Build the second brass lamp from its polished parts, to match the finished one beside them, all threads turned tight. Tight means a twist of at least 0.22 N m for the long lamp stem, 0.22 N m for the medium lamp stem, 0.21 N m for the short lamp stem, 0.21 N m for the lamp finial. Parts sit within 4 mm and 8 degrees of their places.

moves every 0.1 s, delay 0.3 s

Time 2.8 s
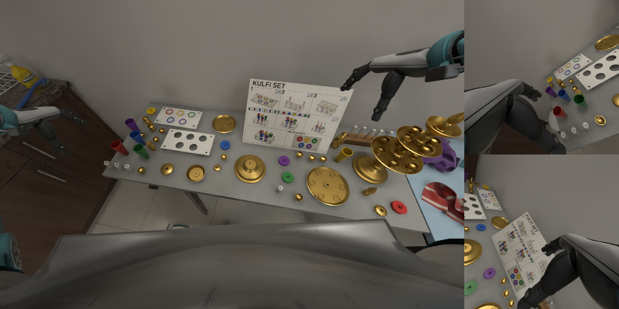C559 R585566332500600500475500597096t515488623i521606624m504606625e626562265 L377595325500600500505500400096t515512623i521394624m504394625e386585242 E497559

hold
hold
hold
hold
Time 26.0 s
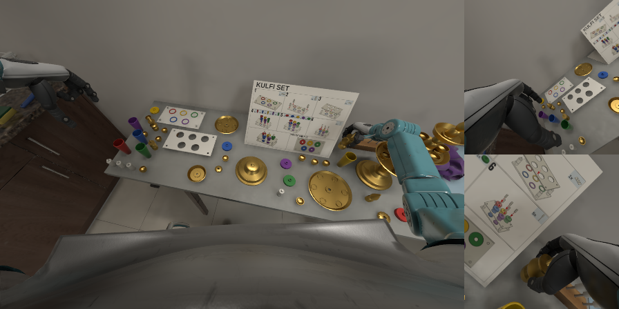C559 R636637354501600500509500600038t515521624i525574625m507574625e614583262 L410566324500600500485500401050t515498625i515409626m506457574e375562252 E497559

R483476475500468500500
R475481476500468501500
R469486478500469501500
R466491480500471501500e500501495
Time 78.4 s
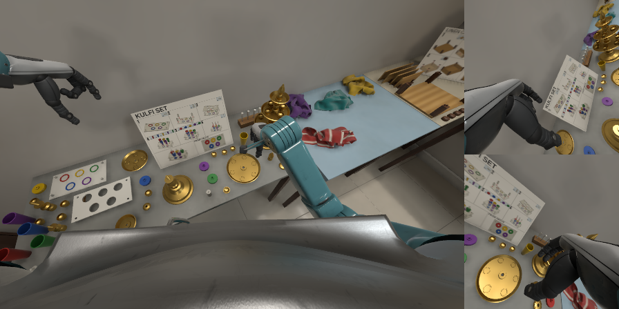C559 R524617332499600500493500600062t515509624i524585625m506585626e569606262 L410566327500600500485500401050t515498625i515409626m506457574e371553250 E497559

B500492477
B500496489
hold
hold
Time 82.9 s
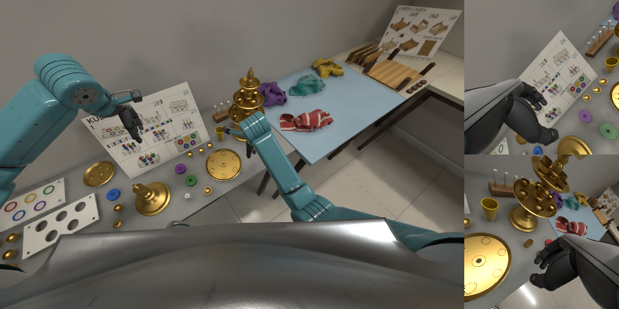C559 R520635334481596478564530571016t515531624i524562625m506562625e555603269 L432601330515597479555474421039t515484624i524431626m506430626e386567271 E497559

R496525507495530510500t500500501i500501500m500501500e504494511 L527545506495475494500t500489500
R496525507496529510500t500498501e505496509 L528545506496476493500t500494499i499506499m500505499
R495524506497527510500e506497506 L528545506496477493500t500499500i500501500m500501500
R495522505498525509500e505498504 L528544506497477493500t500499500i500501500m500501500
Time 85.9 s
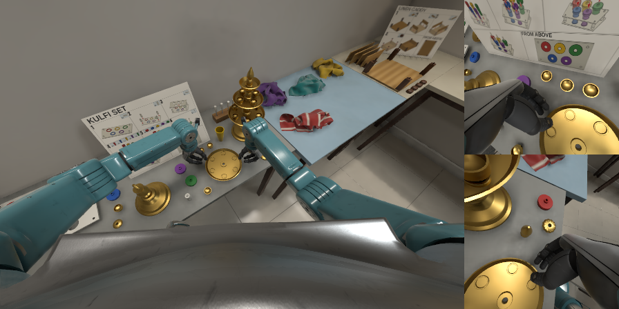C559 R515654340444583498582556504016t515532624i524562625m506563625e561597279 L468654338556583503583444504015t515468624i524438625m506438625e417584283 E497559

Re517486516
Re515485516
Re513484516
hold
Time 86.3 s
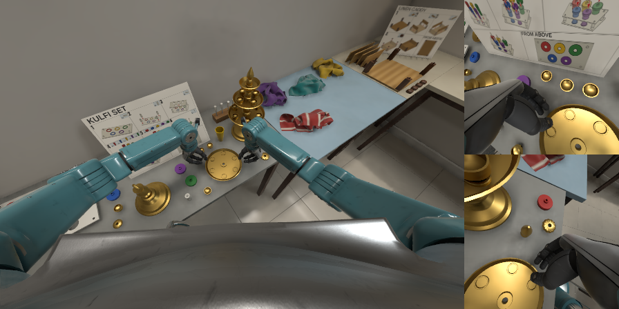C559 R515655340444583498583556504016t515532624i524562625m506563625e569592286 L468654338556583503583444504015t515468624i524438625m506438625e417584283 E497559

hold
hold
R499505500 L500505500
R499510500 L501511499
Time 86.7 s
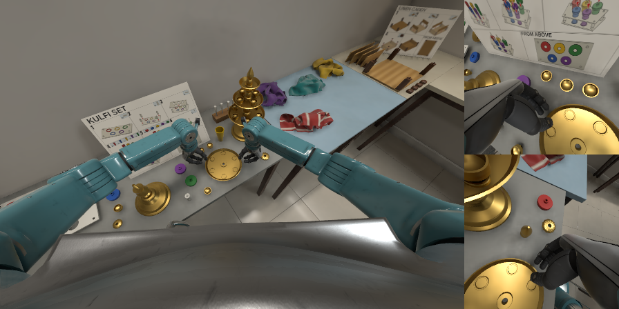C559 R515654340444582498582557504016t515532624i524562625m506563625e572588290 L468654338556583503583444504015t515468624i524438625m506438625e417584283 E497559

R499516500 L502516499
R500519500 L501519500500501500500
R500517500 L500518500e506502501
R499513500 L501513499
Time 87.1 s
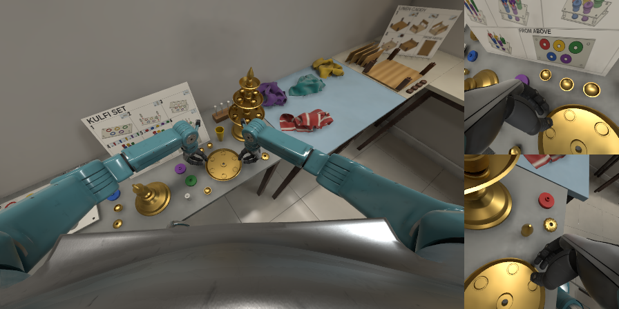C559 R515658340443582497582557504016t515532624i524562625m506563625e570589289 L468658338556583503583444504015t515468624i524438625m506438625e419585282 E497559

R497507500 L503506500
R493502499m500501501 L506503500
R491502499 L509502500
R491502499 L509502500i500499500
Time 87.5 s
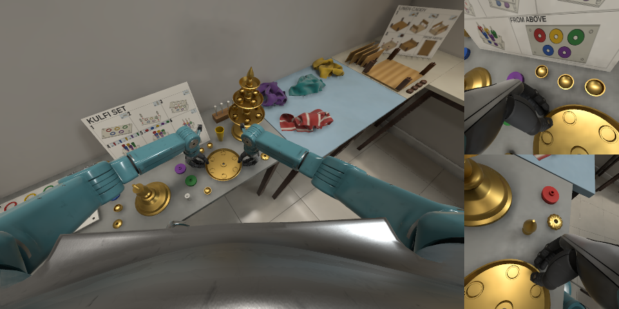C558 R514664340444583498582556504015t515532624i524562625m506561624e568590289 L469664338556583502583444503014t515468624i524438625m506439625e421586283 E497559

R490502499m500502501 L510502500m500498501
R488502499m500502501 L512503500
R489503499m500501501 L511503500
Ri500498500
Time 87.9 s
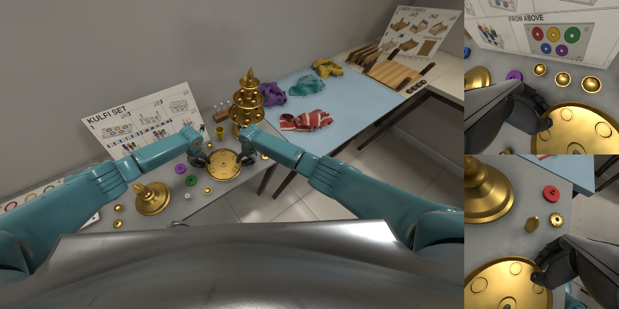C558 R512663340445583498583555503016t515532624i524563625m506563625e565590290 L471663339555583502583445503016t515468624i524437625m506437625e423586284 E497559

Rm500499501 Li500502500
Ri500497500 Lm501502500
Rt500503500i500499500m500499500 Lt500498500i500501500m500501500
Rt500505500i499500500 Lt500496500
Ri500501500 Lt500496500
Rt500504500i500499500 Lt500496500m500501500
Rt500504500i501500500m500499500 Lt500496500i500501500
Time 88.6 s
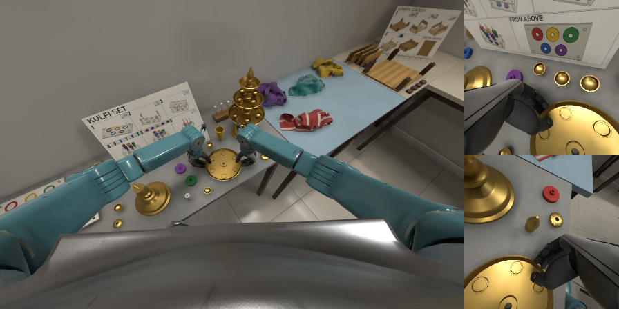C558 R512663341445584498584555503016t515534624i524564625m506564626e564590290 L471663339554584502584446503016t515467624i524436626m506435625e424586284 E497559

Rt500504500 Lt500496500
Rt500504500 Lt500496500m500501500
R491504499t500504500i500501500m500499500 Lt499496500
Rt500501499i499500500m500498499 Lt499496500
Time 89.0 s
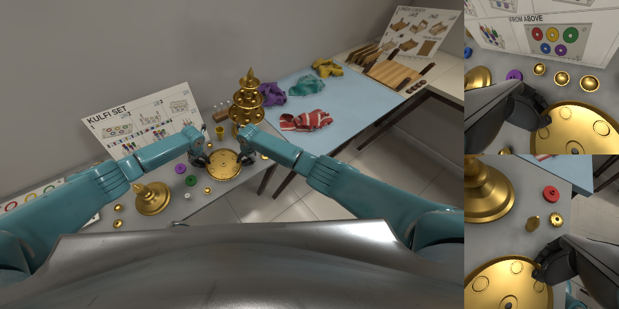C558 R512663341445584498584555503011t516539624i524565625m506565626e564590290 L471663339554584502584446503011t516461624i524435626m506435625e424586284 E497559

Rt500506497i499497499m500495498 Lt500497498i500503499m500503499
Rt501512494i499493498m500492497 Lt501492496i499507498m500506498
Rt501515494i499491498m500490497 Lt502486493i499510497m500509496
Lt502487494i499510497m500509497
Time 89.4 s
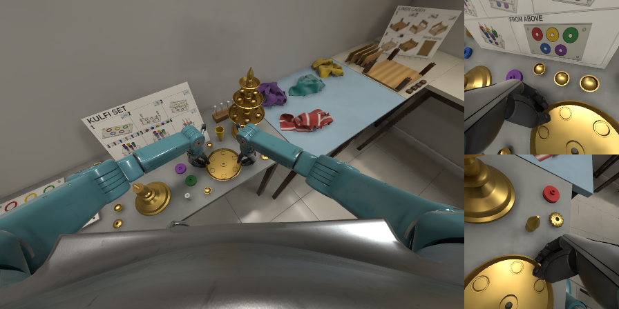C558 R512663341446584498584555503005t516545623i523565625m506564625e564589290 L471663339554584502584446503006t515456623i524436625m506435625e424586284 E497559

Rt501506497 Lt501492496
hold
Rt501503499 Lt500498499
R490502499 L510502500
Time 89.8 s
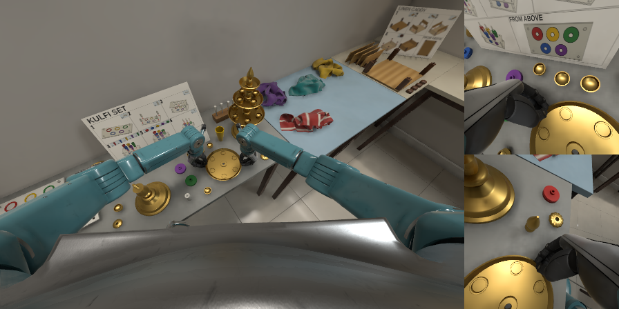C558 R512663341446584498584554503000t517555618i523564625m507563625e564590290 L471663339554584502584446504000t517445618i524437625m506437624e424586284 E497559

R490498499 L510498500
R490493499e502497502 L510493500
R491486499500499504500 L509486500500500495500
R491478499500499505500t500501499 L509478500501500494500
R492470499500500506500 L509471499501501494500
R492464500500500507500 L508465500501501493500
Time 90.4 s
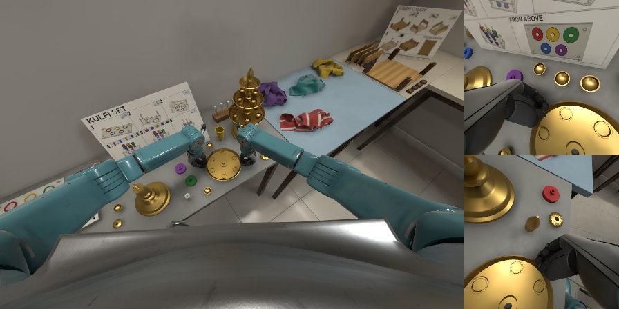C559 R512662340445584497584555503000t517556618i524565625m507564625e566589290 L471662338555584502584445504000t517445618i524437625m507436625e423586283 E497559

R492460500500499507500 L508460500500501493500
R491458499500499506500 L508458500500501494500e487488505
R491456498500499506500 L508456500500501495500
R492456499500499506500e508490508 L509456500500501495500
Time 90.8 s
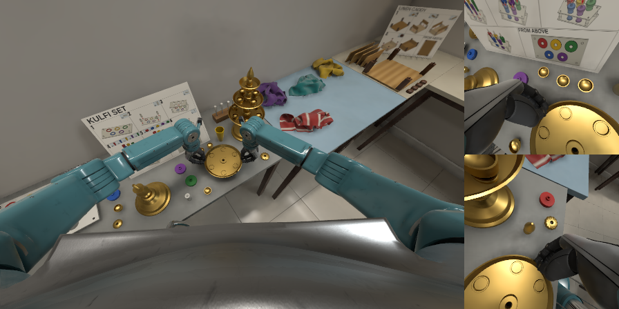C559 R512648340440580498580560503000t517556618i524565625m507564625e573587290 L471648338560580503580439504000t517445618i524437625m507436625e416583283 E497559

R492455500500499506500e507488509 L509456500501501494500
R492456499500499505500 L508457500501501494500
R492458498500499505500 L508458499500502495500
R492462498500499505500 L509462499500502495500
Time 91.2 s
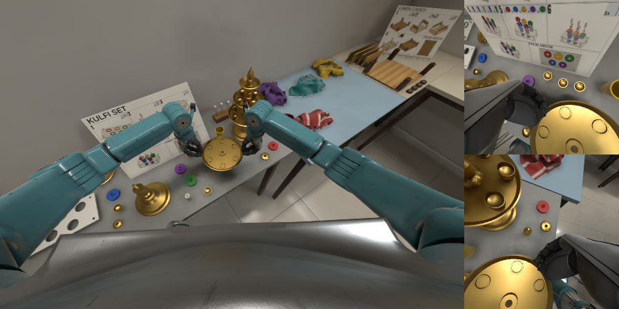C559 R512630340436577498577564502000t517556618i524565625m507564625e578583293 L471630338564577503577436504000t517445618i524437625m507436625e410578285 E497559

R492471499500499505500 L509471500
R492480499 L509481499500501496500
R491489498 L509489499
hold
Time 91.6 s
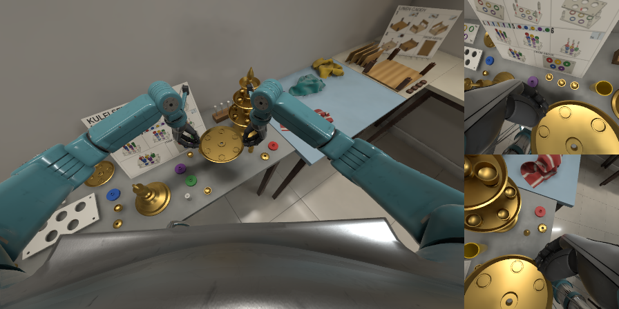C559 R512617340433575498574567502000t517556618i524565625m507564625e579580296 L471617338567574503574433503000t517445618i524437625m507436624e408574287 E497559

hold
L509498499
hold
B498504500
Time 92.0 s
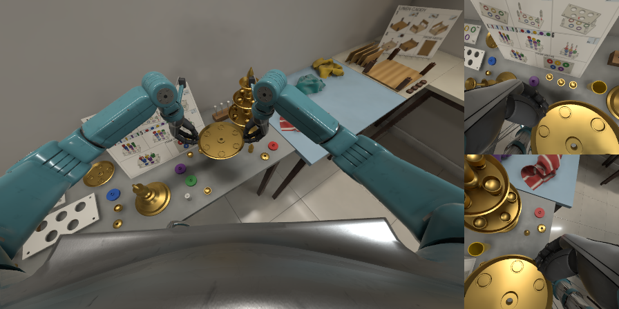C559 R512613340433574497574567502000t517556618i524565625m507564625e579579296 L471613338568574502574432504000t517445618i524437625m507436624e408573287 E497559

B493512500
B488521500
B484528500
B480535499
B476542499
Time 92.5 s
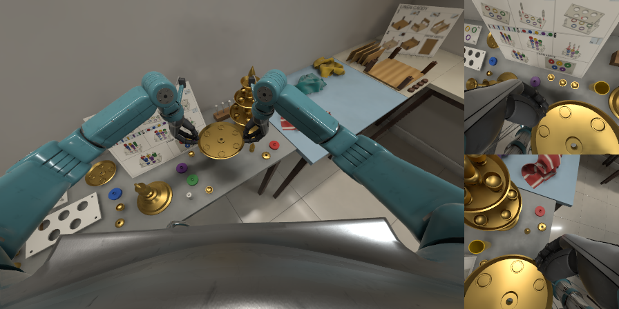C559 R512614340433574497574568502000t517556618i524565625m507564625e579579296 L471613338567574502574433504000t517445618i524437625m507436624e407573286 E497559

B473547499
L507498498 B470552500
B468555500
B467557499
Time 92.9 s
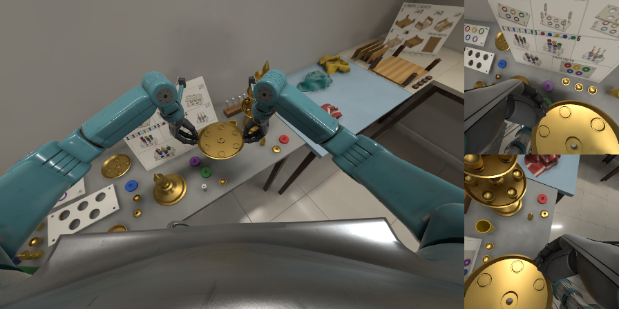C559 R512614340433574497574567502000t517556618i524565625m507564625e582579298 L471613338568574502574432504000t517445618i524437625m507436624e410573288 E497559

B467558499
B467558499
B468556499
B469554499
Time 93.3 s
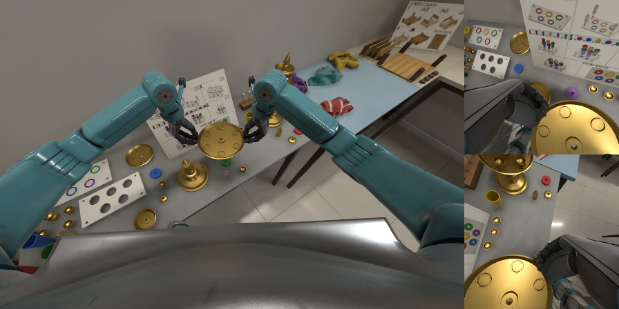C559 R512614340433574497574567502000t517556618i524565625m507564625e579579296 L471613338568574502574432504000t517445618i524437625m507436624e407573287 E497559

B471550500
B474545500
B478539499
B482533499
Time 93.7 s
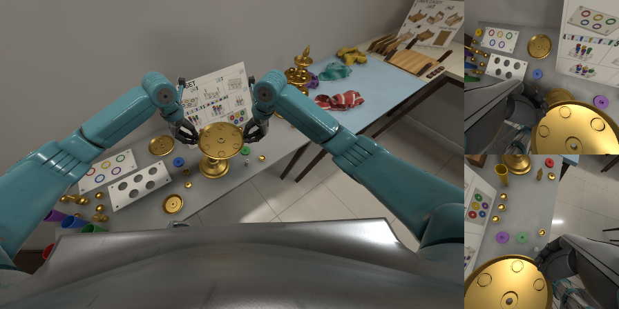C559 R512613340433574497574567502000t517556618i524565625m507564625e580579296 L471613338568574502573432504000t517445618i524437625m507436624e408573287 E497559

B485526500
B489518500
B494510500
hold
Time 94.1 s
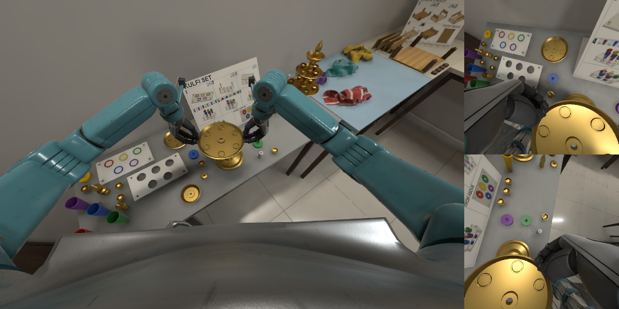C559 R512613340433574497574567502000t517556618i524565625m507564625e581579297 L471613338568574502573432504000t517445618i524437625m507436624e409573288 E497559

hold
hold
hold
hold
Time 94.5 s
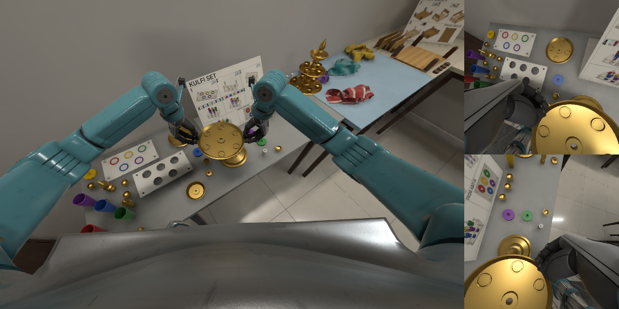C559 R512614340433574497574567502000t517556618i524565625m507564625e579579296 L471613338568574502574432504000t517445618i524437625m507436624e407573287 E497559

R494497502 L512498503
R499498508 L516499508
R505501515 L522501515
R509505520 L527505521
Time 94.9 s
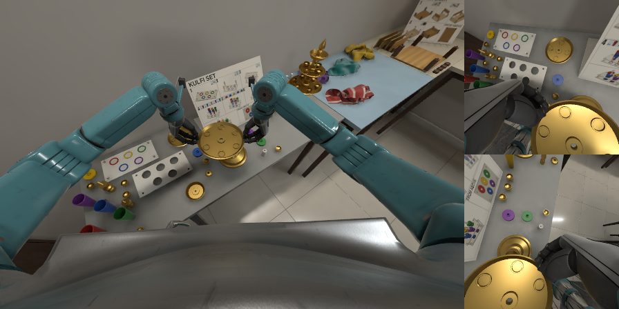C559 R513613341433574497574567502000t517556618i524565625m507564625e580579296 L472613340568574502574432504000t517445618i524437625m507436624e408573287 E497559

R511509523 L528509524
R510511522 L527511522
R505509515 L523509516
R500505509 L517505509
